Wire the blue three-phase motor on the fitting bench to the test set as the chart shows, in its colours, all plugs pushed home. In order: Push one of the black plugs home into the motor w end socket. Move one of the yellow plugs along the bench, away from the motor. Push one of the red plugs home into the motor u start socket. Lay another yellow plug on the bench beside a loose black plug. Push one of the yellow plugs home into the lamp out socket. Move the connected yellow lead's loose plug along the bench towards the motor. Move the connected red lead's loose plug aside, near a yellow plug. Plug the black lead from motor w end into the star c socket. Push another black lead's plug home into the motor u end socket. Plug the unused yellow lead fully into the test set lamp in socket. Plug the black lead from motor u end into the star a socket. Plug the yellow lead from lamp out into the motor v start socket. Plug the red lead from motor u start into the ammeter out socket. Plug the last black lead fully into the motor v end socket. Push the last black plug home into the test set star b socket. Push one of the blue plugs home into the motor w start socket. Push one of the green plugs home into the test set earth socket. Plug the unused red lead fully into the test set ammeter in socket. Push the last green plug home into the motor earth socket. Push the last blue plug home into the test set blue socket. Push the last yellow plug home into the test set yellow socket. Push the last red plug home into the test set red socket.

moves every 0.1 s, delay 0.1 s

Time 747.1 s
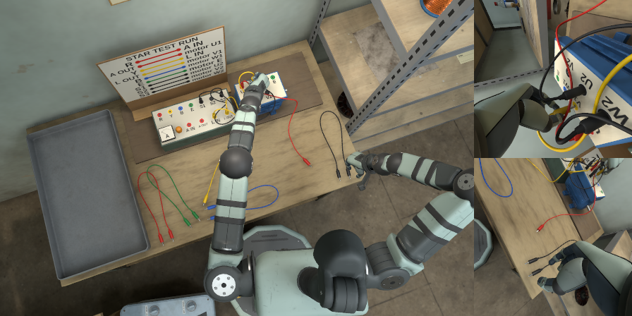C577 R603825313518594472446534577017t512519604i513560605m506536562r492534555e636712279 L512814396459568561417500445001t512470603i513450605m506462552r492464547e498738299

L499497499t502492498i502510497
Lt501494499i500508498
Lt501493498
Li500509497
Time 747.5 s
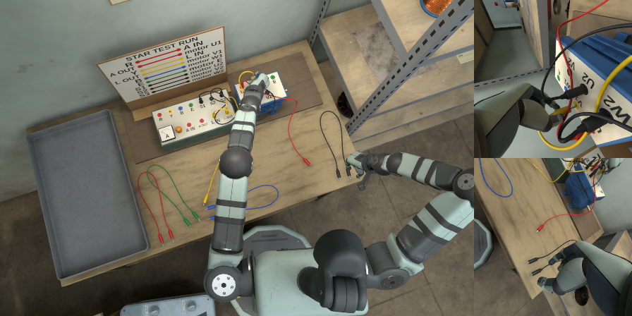C577 R603825313518594472446534577017t512519604i513560605m506536562r492534555e636712279 L512814396459568561417500445002t512471604i514450605m505462552r492464547e498737299

Lt501491497
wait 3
L500498499
L500499499
L500501499
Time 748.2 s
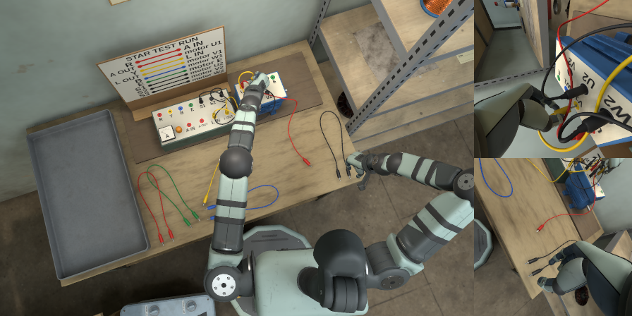C577 R603825313518594472446534577017t512519604i513560605m506536562r492534555e636712279 L512814396459568561417500445002t512471604i513450605m506462552r492464547e498737299

L499503498
L499503498
hold
hold
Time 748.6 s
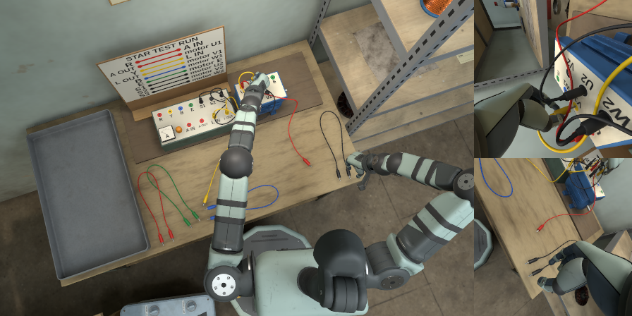C577 R603825313518594472446534577017t512519604i513560605m506536562r492534555e636712279 L512815397459568561417500445002t512471604i513450605m506462552r492464547e499738299

hold
hold
hold
hold
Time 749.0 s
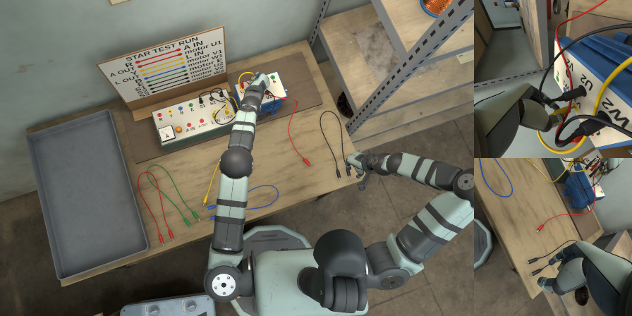C577 R603825313518594472446534577017t512519604i513560605m506536562r492534555e636712279 L513815396459568561417500445002t512471604i513450605m506462552r492464547e499738299

Lt502490497i502510497
Lt502491497i502509497
L498500498
L498502498i501509497
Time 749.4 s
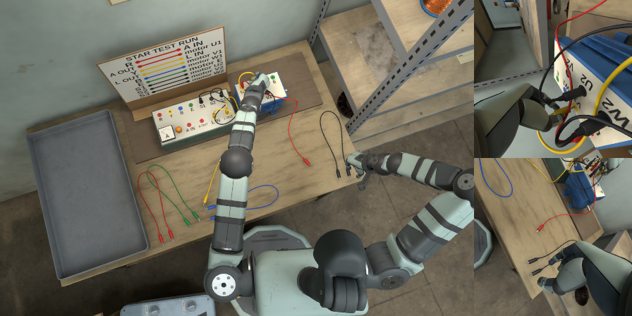C577 R603825313518594472446534577017t512519604i513560605m506536562r492534555e636712279 L513815396459568561417500445002t512471604i514450605m506462552r492464547e499738299

L498503499
Lt501491497i501510496
L499502499t502488497i502512496
L500502499t502486496i502514495
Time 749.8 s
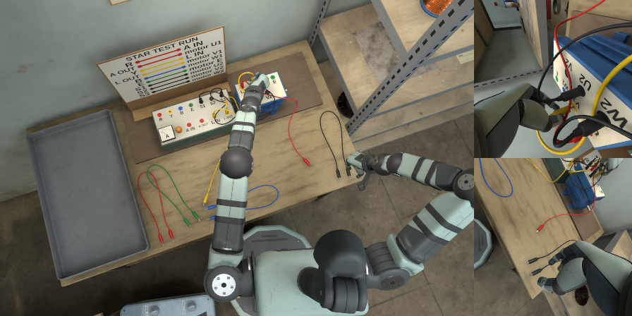C577 R603825313518594472446534577017t512519604i513560605m506536562r492534555e636712279 L512815397460568561417500445002t512471604i513450605m506462552r492464547e498739299

L501502498t503485495i503516494
L501502496t503483494i503518493
L499502496t504481492i504520491
L497502496
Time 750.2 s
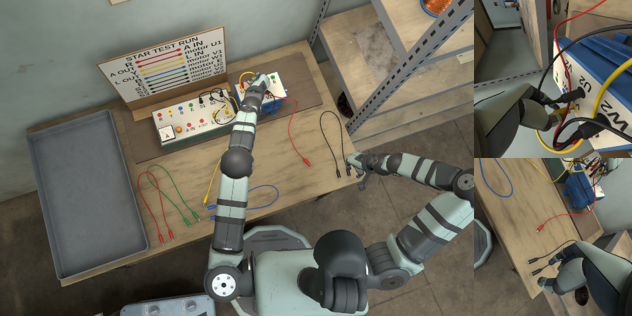C577 R603825313518594472446534577017t512519604i513560605m506536562r492534555e636712279 L513816396459568561417500445001t511470604i513450605m506462552r492464547e499739299

L495502498i504520492
L495502500
L496503501
L498503501
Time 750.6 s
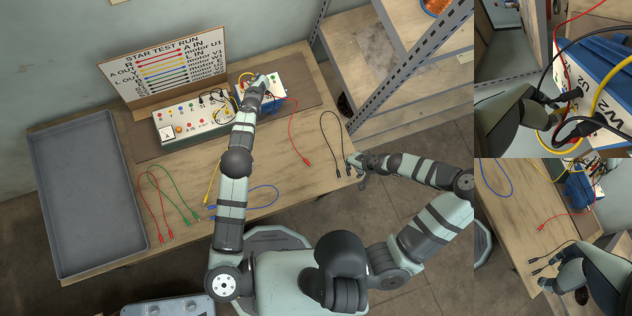C577 R603825313518594472446534577017t512519604i513560605m506536562r492534555e636712279 L512816396460568562417500445000t511469604i513450606m506462552r492464547e498739299

L499502499
L500502497
hold
hold
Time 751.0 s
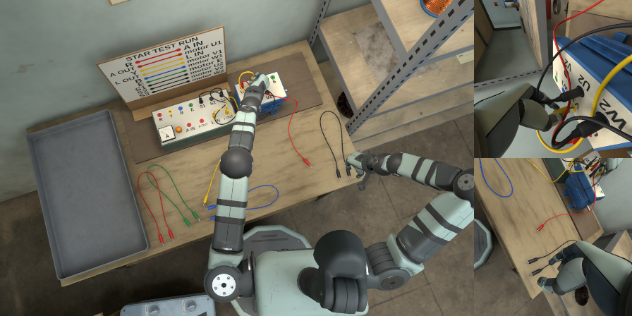C577 R603825313518594472446534577017t512519604i513560605m506536562r492534555e636712279 L513816396460568562417500445000t511469604i513450606m506462552r492464547e499739299

hold
L499500498
hold
L498501499
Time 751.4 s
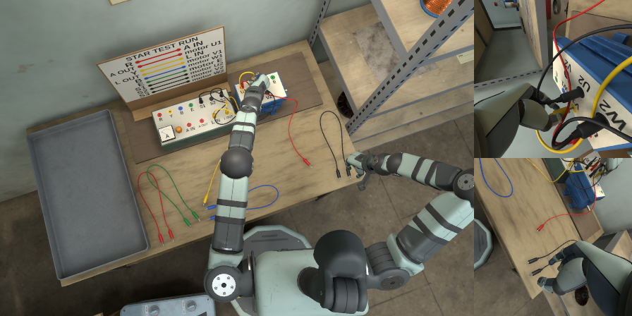C577 R603825313518594472446534577017t512519604i513560605m506536562r492534555e636712279 L513816396460568561417500445000t511469604i513450606m506462552r492464547e499739299

L497501500
L499502500
L500502499
L501502497
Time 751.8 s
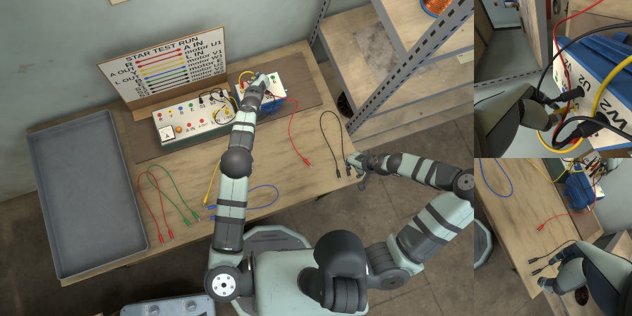C577 R603825313518594472446534577017t512519604i513560605m506536562r492534555e636712279 L513816397460568561417500445000t511469604i513450606m506462552r492464547e499739299

L500502496
L498502496
L497502496
L496502498
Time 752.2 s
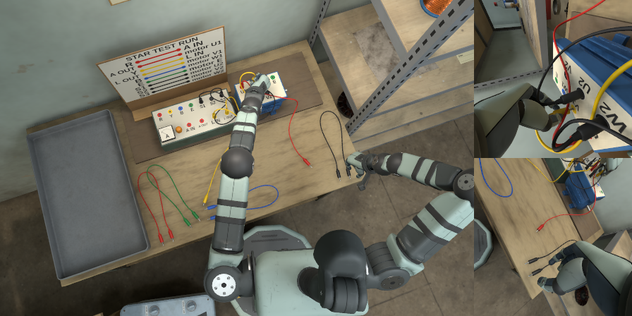C577 R603825313518594472446534577017t512519604i513560605m506536562r492534555e636712279 L513816396460568561417500445000t511469604i513450606m506462552r492464547e499739299

L495502500
L496503501
L498503501
L499503499
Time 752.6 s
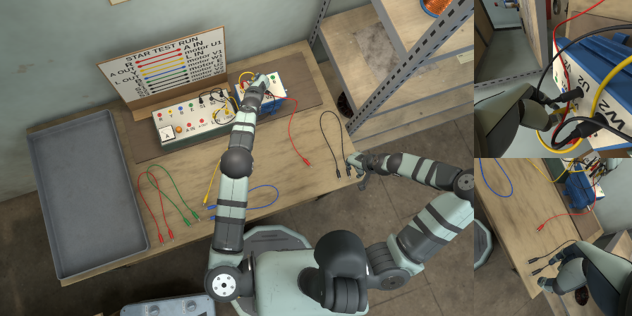C577 R603825313518594472446534577017t512519604i513560605m506536562r492534555e636712279 L513816396460568562417500445000t511469604i513450606m506462552r492464547e499739299

L499503497
hold
hold
hold
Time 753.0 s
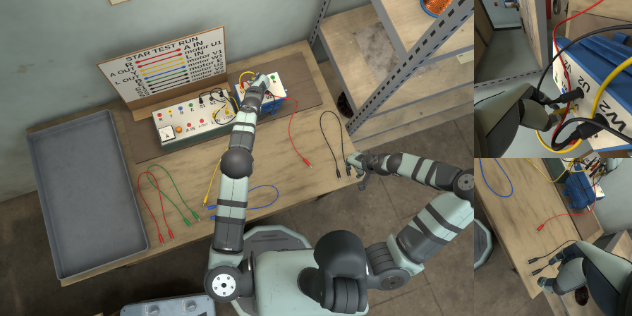C577 R603825313518594472446534577017t512519604i513560605m506536562r492534555e636712279 L513816396460568562417500445000t511469604i513450606m506462552r492464547e499739299

L498501497
L497500495
L496501497
hold
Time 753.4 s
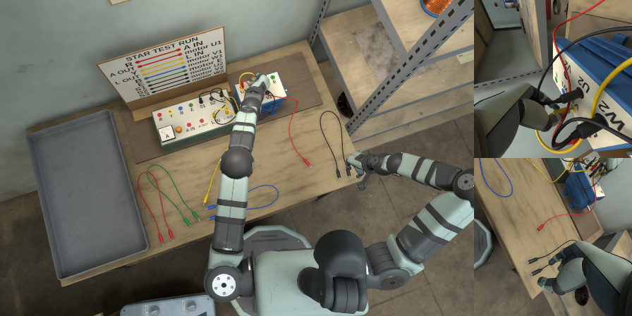C577 R603825313518594472446534577017t512519604i513560605m506536562r492534555e636712279 L513816396460568561417500445000t511469604i513450606m506462552r492464547e499738299

L498502499
L500502498
L500503497
L499503496
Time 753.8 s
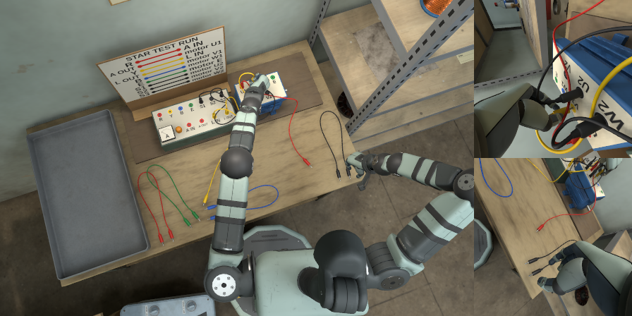C577 R603825313518594472446534577017t512519604i513560605m506536562r492534555e636712279 L513816396460568561417500445000t511469604i513450606m506462552r492464547e499738299

L498502495
L496503496
L495503498
L494503499
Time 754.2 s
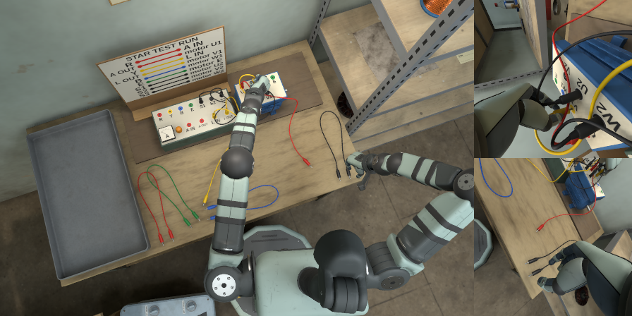C577 R603825313518594472446534577017t512519604i513560605m506536562r492534555e636712279 L513816395460568562417501445000t511469604i513450606m506462552r492464547e499738299

L496503500
L497504501
L499504500
L499502498
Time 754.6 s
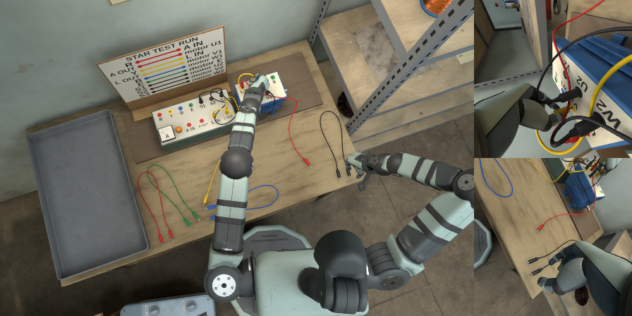C577 R603825313518594472446533577017t512519604i513560605m506536562r492534555e636712279 L512816396460568562417501445000t512469604i513450606m506462552r492464547e498738299

L499501497
hold
hold
L499500498t502483493i503518492m500500501
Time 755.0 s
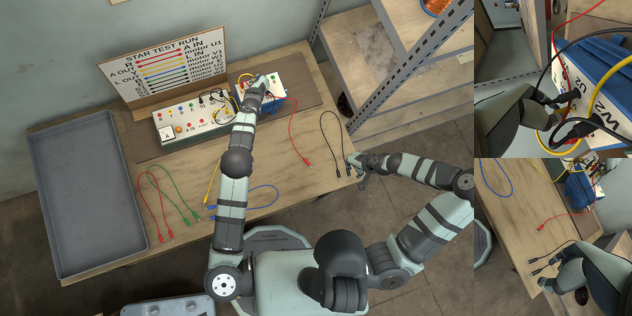C577 R603825313518594472446534577017t512519604i513560605m506536562r492534555e636712279 L513816395460568561417500445000t512469604i513450606m506462552r492464547e499738299

L499498499t502493497i502509496m500500502r500501503
L498494500t501503500i500499499m500501505r500501504
L498490501t501506501i500495500m500501506r500503506
L498489501t500506500i499494500r500501506
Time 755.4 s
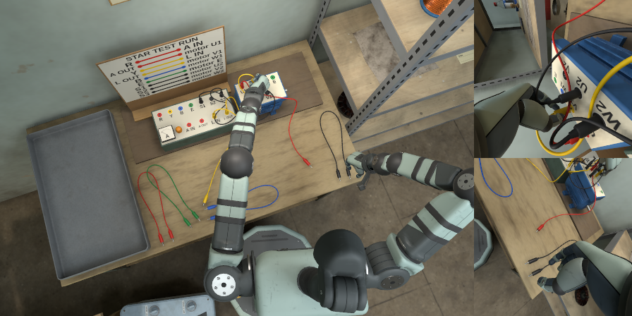C577 R603825313518594472446534577017t512519604i513560605m506536562r492534555e636712279 L512816396460568561417500445002t513471604i513450605m506463554r492465549e499738299

L498491499t499506501
L498495499t499505500i500498500m500500502
hold
Li500501500m500500502
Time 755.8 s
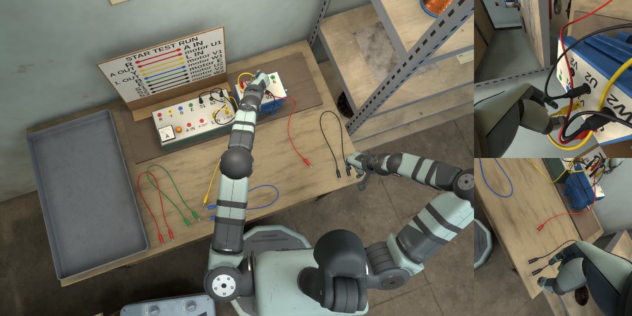C577 R603825313518594472446534577017t512519604i513560605m506536562r492534555e636712279 L512812396459568561417500445010t513477605i513444605m506463559r492466555e499736298

Lt499499500m500500503
Lt500495500i500504500
hold
Lt500496500i500504500
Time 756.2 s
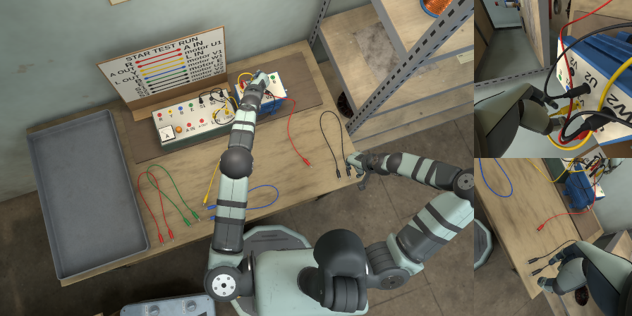C577 R603825313518594472446534577017t512519604i513560605m506536562r492534555e636712279 L512813396459568561417500445009t513476604i513446605m506464562r492466555e499736298

Lt499496500i500504500
Li500504500
Lt499496500i500504500
Lt500496500i501504500
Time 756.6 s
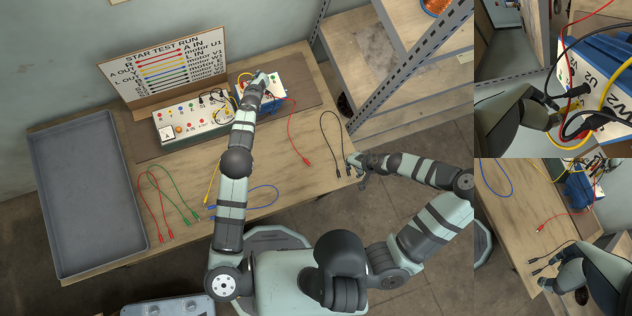C577 R603825313518594472446534577017t512519604i513560605m506536562r492534555e636712279 L512813396459568561417500445001t513471604i513451605m506464563r492466555e499736298

Lt500496500i500505500
Lt500498499i500503499
Lt501492497i502509497m500500498r500500499
Lt502486495i503514494m500500497r500500497
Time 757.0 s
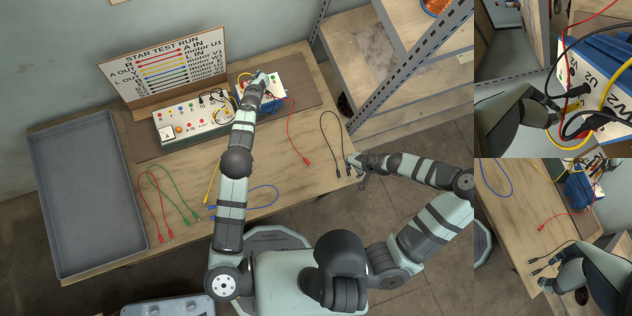C577 R603825313518594472446534577017t512519604i513560605m506536562r492534555e636712279 L512813396459568561417500445000t512469605i513453606m506464563r492466555e499736298

Lt502484495i503516494
Lm500500497
Lt501489497i500511496m500500497r500500498
Lt500494498i498506497r500500498
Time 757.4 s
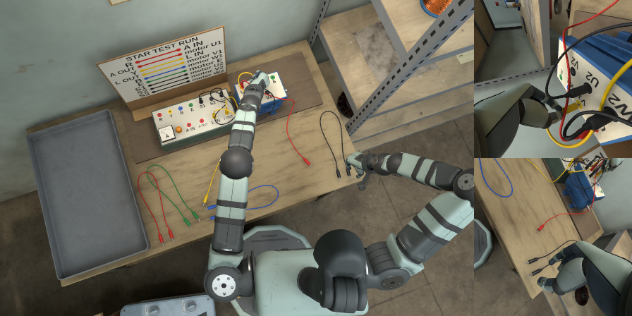C577 R603825313518594472446534577017t512519604i513560605m506536562r492534555e636712279 L512812396460568561417500445000t513466604i517456605m506464559r492466553e499736298

Lt500494498i498507497m500500498
hold
Lr500499499
hold
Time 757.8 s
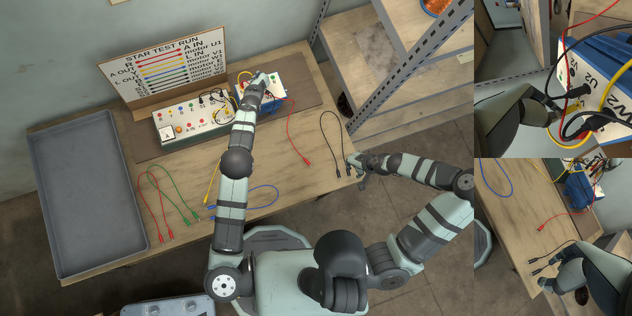C577 R603825313518594472446534577017t512519604i513560605m506536562r492534555e636712279 L512813396460568561417500445000t512465604i514457605m506463556r492465550e499736298

Lt501498499i500501499m500500502r500500501
Lt501505500i499494500m500500504r500501504
Lt501510501i499490501m500500505r500501505
Lt500511501i498489501m500500504
Li499492501
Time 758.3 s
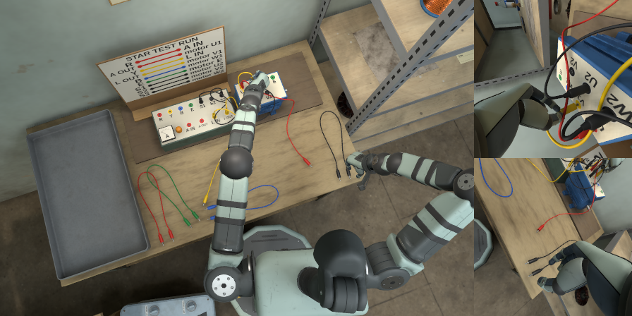C577 R603825313518594472446534577017t512519604i513560605m506536562r492534555e636712279 L512813396459568561417500445001t513471604i514451605m506464561r492466554e499736298

Li499497500
Lt500502500
Lt500502500
L498499500
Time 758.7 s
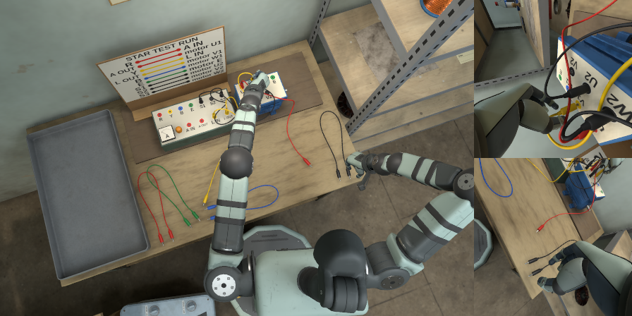C577 R603825313518594472446534577017t512519604i513560605m506536562r492534555e636712279 L512813396459568561417500445008t513475605i513446605m506464562r492466555e499736298

L497499501t499498500i500502500
L497499501t500495500i501505500
hold
Lt500495500i501505500
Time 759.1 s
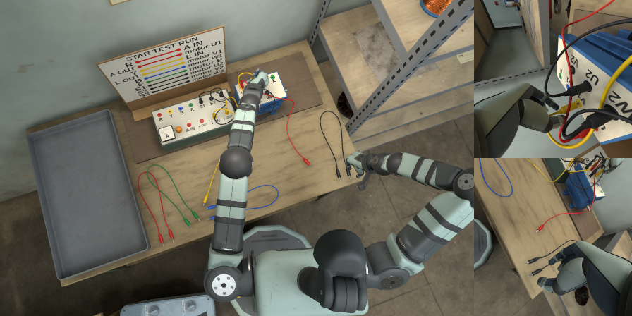C577 R603825313518594472446534577017t512519604i513560605m506536562r492534555e636712279 L512812397459568561417500445004t513473604i513449605m506464562r492466555e498737299

Lt499496500i500505500
Lt499496500i500505500
Lt499496500
Lt500495498i501505498
